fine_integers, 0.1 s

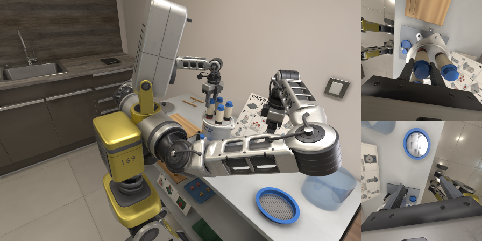R 398 -255 353, 0 0 -100, -87 -50 0, 88. L 478 137 289, -1 -1 -100, 100 6 -1, 39. Base. Camera -202 -550 767, 49 70 -53, 83 -56 3
39809,-25457,35276,-27173,15754,-30,8771,47788,13701,28942,-21498,-22901,202,3915,0,0,0

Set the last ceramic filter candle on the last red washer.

39773,-25464,35289,-27174,15753,-32,8771,47788,13701,28442,-21498,-22906,196,109,-11,-4,0
